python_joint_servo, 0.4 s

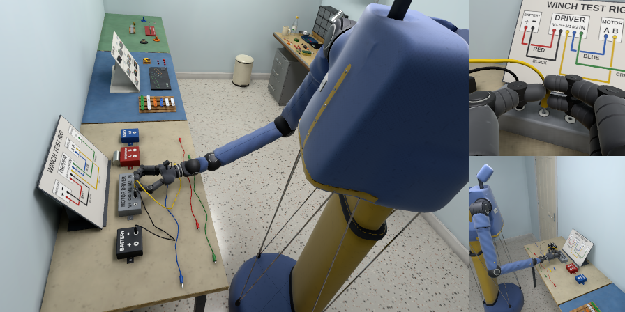R joints 6 26 -41 91 9 5 112, 792 -31 85, 85 53 -5, 53 -85 4, 0, tips 0 -13 159, 15 5 158, -15 11 161. Torso joints 930. Base. Camera 406 807 1017, -1 -77 -64, -99 -9 13
arm.servo_j([0.104, 0.447, -0.719, 1.596, 0.150, 0.079, 1.951])
arm.gripper.move(0.000)
arm.move_thumb(0.000, -0.013, 0.159)
arm.move_index(0.015, 0.005, 0.158)
arm.move_middle(-0.015, 0.011, 0.161)
torso.move(0.930)
base.move(0.000, 0.000, 0.000)

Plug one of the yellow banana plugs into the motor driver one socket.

arm.servo_j([0.107, 0.443, -0.719, 1.585, 0.149, 0.085, 1.950])
arm.move_thumb(0.000, 0.003, 0.148)
arm.move_index(0.015, -0.004, 0.152)
arm.move_middle(-0.015, -0.004, 0.152)
